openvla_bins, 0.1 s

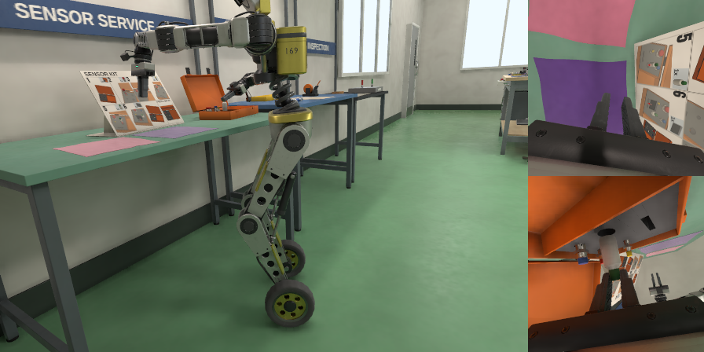R -219 -427 1827, -67 62 -42, 64 18 -75, 14. L -496 -335 1354, -5 99 16, -73 -15 67, 20. Base. Camera 1011, -5 -96 -28

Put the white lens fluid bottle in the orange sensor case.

128 130 128 128 128 128 0 128 128 128 128 128 128 46 128 128 128
